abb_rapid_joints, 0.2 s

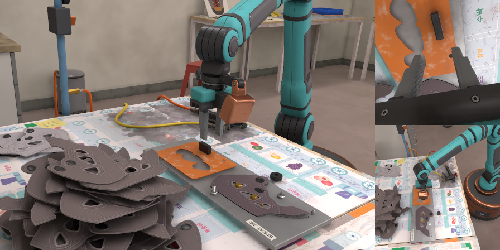R joints -1 13 96 0 70 -69, 778 11 89, 0 0 -100, -94 35 0, 40. Base. Camera 1594 471 464, -78 -51 -36, -56 83 4
MoveAbsJ [-0.8,13.4,96.3,0.2,70.0,-69.0], vmax, fine, tool0;
g_MoveTo 39.8;
Set_base [0.0,0.0,0.0];

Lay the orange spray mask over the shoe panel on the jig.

MoveAbsJ [1.2,12.2,98.6,-0.1,69.1,-70.8], vmax, fine, tool0;
Set_base [0.1,-0.2,0.0];
